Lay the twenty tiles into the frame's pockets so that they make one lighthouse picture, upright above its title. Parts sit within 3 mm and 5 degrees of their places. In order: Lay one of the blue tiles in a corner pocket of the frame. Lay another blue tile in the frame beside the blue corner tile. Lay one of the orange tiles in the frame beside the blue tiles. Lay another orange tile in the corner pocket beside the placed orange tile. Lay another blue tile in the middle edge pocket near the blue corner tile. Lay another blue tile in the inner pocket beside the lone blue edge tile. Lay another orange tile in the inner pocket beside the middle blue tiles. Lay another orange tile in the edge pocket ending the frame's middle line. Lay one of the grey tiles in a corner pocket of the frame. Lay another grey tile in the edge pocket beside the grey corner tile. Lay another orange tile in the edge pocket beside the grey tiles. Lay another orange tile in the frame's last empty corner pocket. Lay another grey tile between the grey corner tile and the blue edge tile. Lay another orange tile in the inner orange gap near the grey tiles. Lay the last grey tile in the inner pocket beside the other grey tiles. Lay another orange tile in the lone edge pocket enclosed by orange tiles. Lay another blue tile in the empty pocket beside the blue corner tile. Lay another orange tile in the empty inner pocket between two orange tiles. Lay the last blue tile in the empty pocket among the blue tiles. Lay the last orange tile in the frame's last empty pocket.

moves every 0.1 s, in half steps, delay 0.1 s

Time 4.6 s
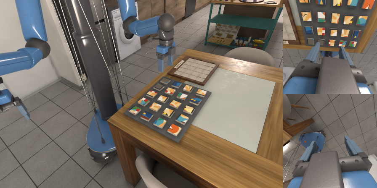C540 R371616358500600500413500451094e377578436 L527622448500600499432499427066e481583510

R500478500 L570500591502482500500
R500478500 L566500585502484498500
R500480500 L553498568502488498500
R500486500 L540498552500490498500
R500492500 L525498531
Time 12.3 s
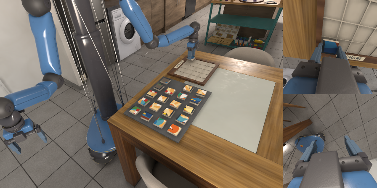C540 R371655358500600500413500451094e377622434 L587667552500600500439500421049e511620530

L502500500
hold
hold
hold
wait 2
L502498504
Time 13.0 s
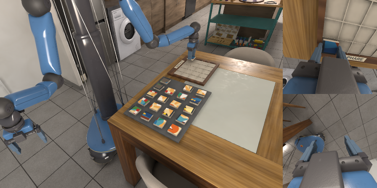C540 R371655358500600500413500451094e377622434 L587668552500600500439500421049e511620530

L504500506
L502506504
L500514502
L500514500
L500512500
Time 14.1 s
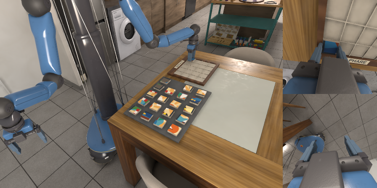C540 R371655358500600500413500451094e377622434 L588672553500600500439500421049e511620531

hold
hold
hold
hold
L500498500
L498488496500498500500
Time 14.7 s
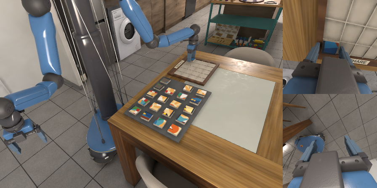C540 R371655358500600500413500451094e377622434 L588672553500600500439500421066e511620531

L497478488500496500500
L489470468500490500500
L482466443500484500500
L474474415500476500500
L467488392500470500500
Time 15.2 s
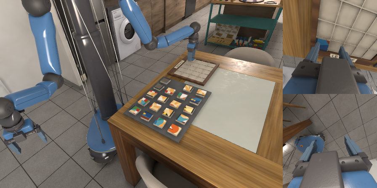C540 R371655358500600500413500451094e377622434 L585665543500600500448500415066e509621528

L465496382500466500500
L463500376498464500500
L462502374498464500500
L462502374498464502500
L462500374498464502500
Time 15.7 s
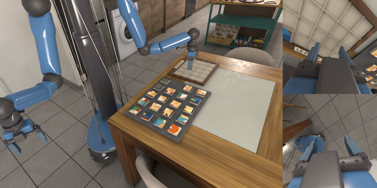C540 R371655358500600500413500451094e377622434 L575664510501600501478501402066e498625518

L462500372498464500500
L462502374498464500500
L462500374498464500500
L464500372498464500500
L464500374498464500500
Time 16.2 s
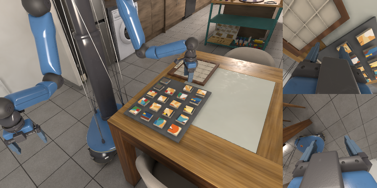C540 R371655358500600500413500451094e377622434 L564664475501600501513501401066e494626510

L462500374498464502500
L462500372498464502500
L462500372498464500500
L464500372498464500500
L464500372498464500500
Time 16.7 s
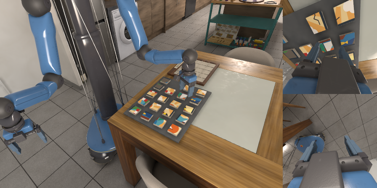C540 R371655358500600500413500451094e377622434 L553664440500600501546501411066e498622497

L464500372498464500500
L463502376498466500500
L465504384498468500500
L472508407498474500500
L479510431498480500500
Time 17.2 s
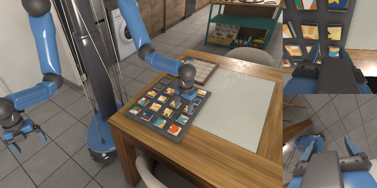C540 R371655358500600500413500451094e377622434 L543665407500600501572500430066e501613476

L488510457498488500500
L495506480
L498504492498498500500
hold
hold
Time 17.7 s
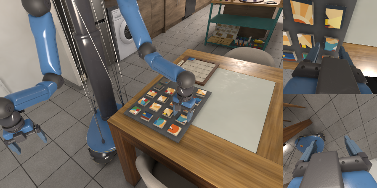C540 R371655358500600500413500451094e377622434 L541668399500600500577500437066e502607469

hold
hold
L504506502
L506514504500498500500
L504516502
L500514500
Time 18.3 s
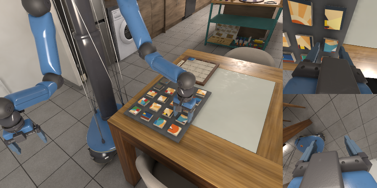C540 R371655358500600500413500451094e377622434 L542670399500600500578500437066e502607469

L500510500
L498506500
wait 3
L500500502500500500470
hold
hold
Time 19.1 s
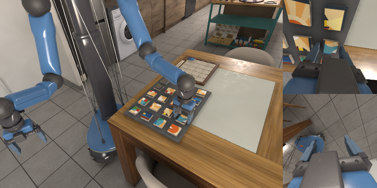C540 R371655358500600500413500451094e377622434 L542672399500600500578500437066e502607469

hold
hold
hold
L502492502
L504482506500502500500
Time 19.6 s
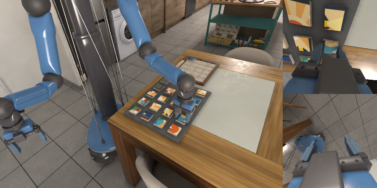C540 R371655358500600500413500451094e377622434 L542672399500600500578500437049e502607469

L507474520500506500500
L516466543500512500500
L527470569500520500500
R500498502 L536482592500528500500
L543492608502534500500
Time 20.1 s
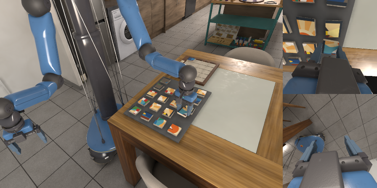C540 R371655358500600500413500451094e377622434 L545665409501600499571499430049e502612476

L547498616502536500500
L547500618502536500500
L547502620502536500500
L547500618502536500500
L547500620502536500500
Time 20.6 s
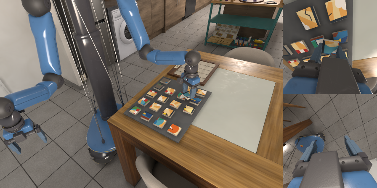C540 R371655358500600500413500451094e377622434 L558664440500600499544499410049e501621494

L547500620502536500500
L547500620502536500500
L547500618500536500500
L549500618500536500500
L549500618502536500500
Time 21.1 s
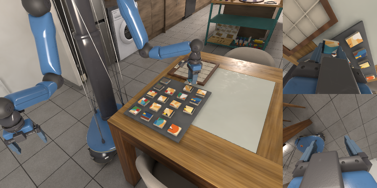C540 R371655358500600500413500451094e377622434 L571664473500600499511499401049e500624507

L549500620502536498500
L549500620502536498500
L549500620502536500500
L549500620502536500500
L547500620502536498500
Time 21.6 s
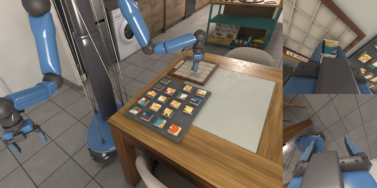C540 R371655358500600500413500451094e377622434 L584664506500600499476499403049e506622516

L547500618500536498500
L547504614500534500500
L540508600502530500500
L533510578502524498500
L524510551502516498500
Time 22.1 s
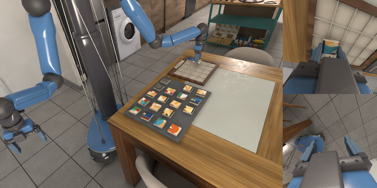C540 R371655358500600500413500451094e377622434 L596665537499600499446499416049e517617526

L511508527502508500500
L503506512
hold
hold
hold
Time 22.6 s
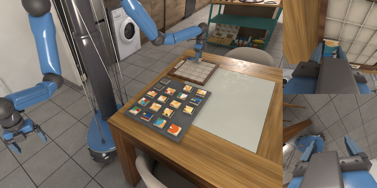C540 R371655358500600500413500451094e377622434 L599668545500600500440500420049e521615529

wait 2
L500506500
L500514500
L500516502
L500514502
L500510500
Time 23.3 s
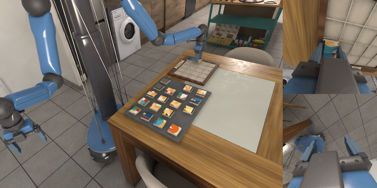C540 R371655358500600500413500451094e377622434 L599671545500600500440500420049e521615529

L500506500500502498500
L500502500
hold
hold
L500500500500500500517
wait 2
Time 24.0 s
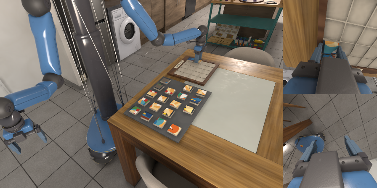C540 R371655358500600500413500451094e377622434 L599672545500600500439501421049e520615529

hold
hold
hold
L498494498
L496484494
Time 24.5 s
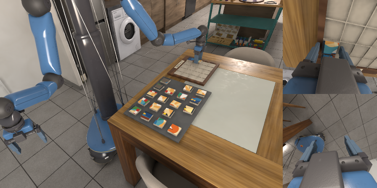C540 R371655358500600500413500451094e377622434 L599672545500600500439501421066e520615529

L489474479
L478466459
L465470434
L454482410
L445492393
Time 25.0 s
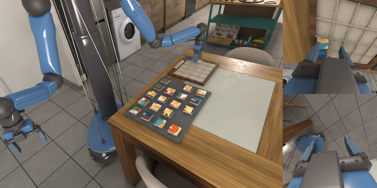C540 R371655358500600500413500451094e377622434 L594665536501600500439501421066e515618525

L441498387498502502500
L439502385
L437502383
L437500383
L439500383
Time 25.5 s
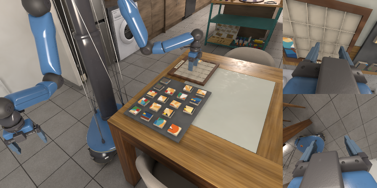C540 R371655358500600500413500451094e377622434 L578664505500600500438500421066e501624516

L439502383500502500500
L439502383
L437500383498502502500
L439500381
L439500381
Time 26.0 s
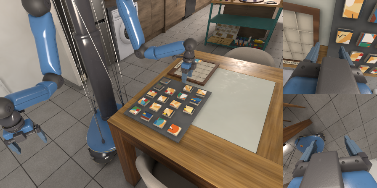C540 R371655358500600500413500451094e377622434 L561664473500600501437501422066e493626509

L439500381
L441502385
L443506389498502500500
L450508402
L459510422
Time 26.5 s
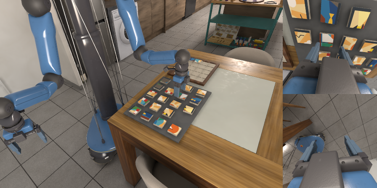C540 R371655358500600500413500451094e377622434 L544665441501600501437501422066e492624499

L472512447
L487510471
L494506490
L498502496
hold
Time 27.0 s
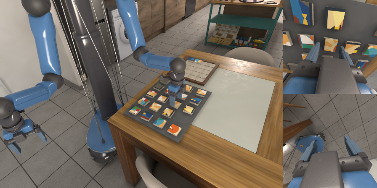C540 R371655358500600500413500451094e377622434 L537667428501600500437500423066e492622493

hold
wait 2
L500508502
L502516504
L502518504500498500500
L500514502
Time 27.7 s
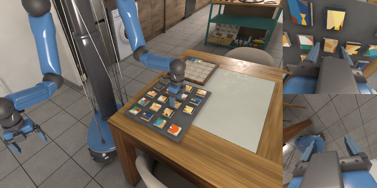C540 R371655358500600500413500451094e377622434 L538669428500600500437500423066e492623493

L498510500
L498506500
L500502500
hold
hold
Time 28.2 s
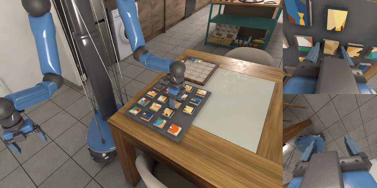C540 R371655358500600500413500451094e377622434 L538672428500600500437500422066e492623494

hold
L500500500500500500470
hold
hold
hold
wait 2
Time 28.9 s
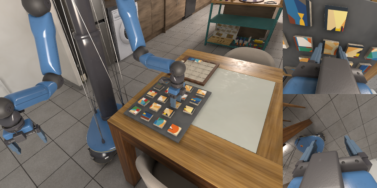C540 R371655358500600500413500451094e377622434 L538672428500600500437500422049e492623494

L502492502
L504482506
L511474521
L524468539
L541470562
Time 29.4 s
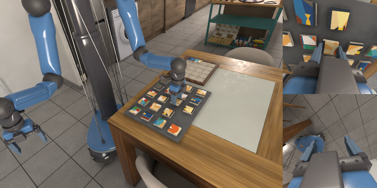C540 R371655358500600500413500451094e377622434 L540668432500600500437500422049e492623494

L556480583
L566492597
L569498605
L571500607502498500500
L571500607
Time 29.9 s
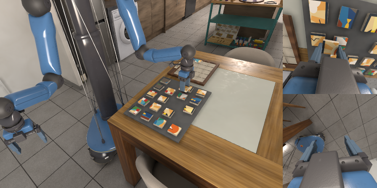C540 R371655358500600500413500451094e377622434 L557664457500600499437499422049e494625503

L571500607
L573500609
L573500609
L573498607
L573498607502498498500
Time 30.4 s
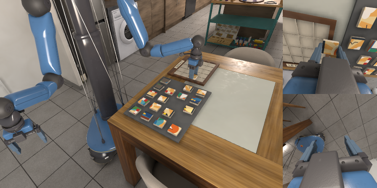C540 R371655358500600500413500451094e377622434 L576664487499600500438499422049e501624510

L573498607
L573500607
L573500607
L571500605500498500500
L572502601
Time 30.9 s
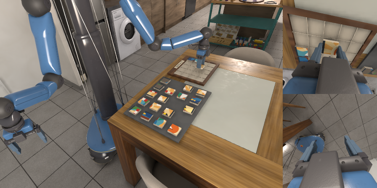C540 R371655358500600500413500451094e377622434 L596664517500600500439500421049e516618518

L562506589
L547510570
L532510547
L519508525
L508504508
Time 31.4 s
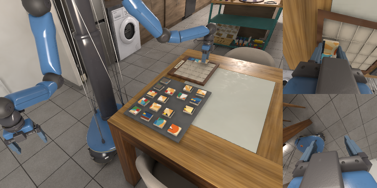C540 R371655358500600500413500451094e377622434 L609667536499600500439499420049e530609526

hold
hold
hold
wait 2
L500506500
L500514500
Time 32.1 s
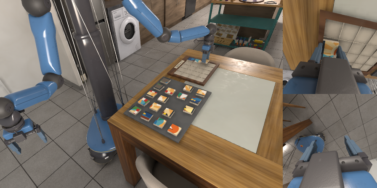C540 R371655358500600500413500451094e377622434 L610668536500600500439500421049e530608527

L500516500
L500514500
L500510500
L500506500
L500502500
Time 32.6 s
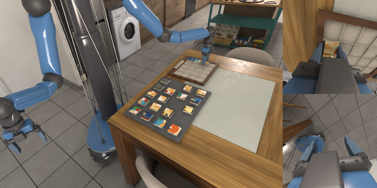C540 R371655358500600500413500451094e377622434 L610672536500600500439500421049e531608527

hold
hold
hold
L500500502500500500517
hold
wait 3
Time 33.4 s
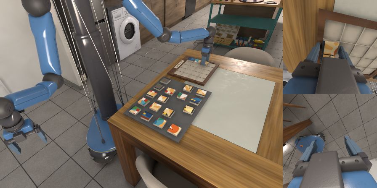C540 R371655358500600500413500451094e377622434 L610672537500600500439500421066e531608527

hold
L500498498
L496488496
L490478492
L475470475
L458468456
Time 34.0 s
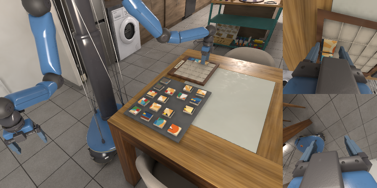C540 R371655358500600500413500451094e377622434 L608669535500600500439500420066e530609526

L441476435500498500500
L426488419
L416496408
L412500404
L410502404500498502500
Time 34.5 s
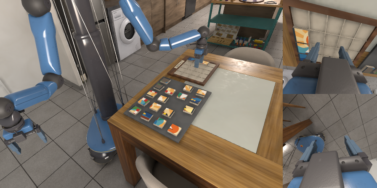C540 R371655358500600500413500451094e377622434 L589664514501600500440501420066e513620519

L410502404
L410500404498498500500
L410500404498498500500
L408502404500498502500
L410502404
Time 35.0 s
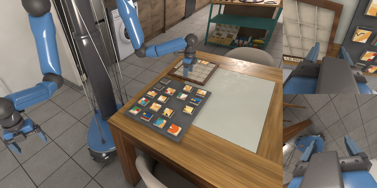C540 R371655358500600500413500451094e377622434 L565664488501600500442501419066e493626514

L410502404498498502500
L410500404
L410500402
L412502404498498502500
L414506408
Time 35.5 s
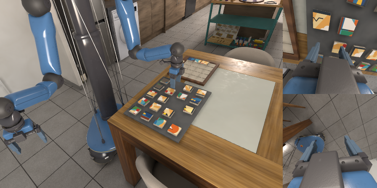C540 R371655358500600500413500451094e377622434 L540664461501600500443501418066e483628512

L418508412500498502500
L433510429
L450512446
L469512467
L487508483498500500500
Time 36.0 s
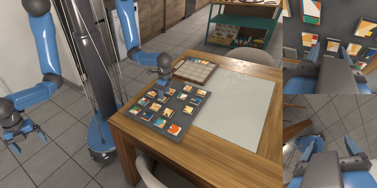C540 R371655358500600500413500451094e377622434 L522666442500600501444501417066e481627508

L494504496
hold
L500500500
hold
hold
L500508502
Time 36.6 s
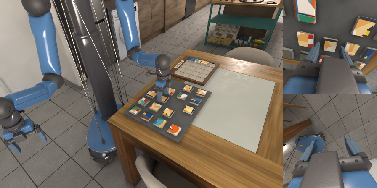C540 R371655358500600500413500451094e377622434 L521667441500600500444500417066e481627507

L500516502
L500518502
L500514502
L500510500
L500506500
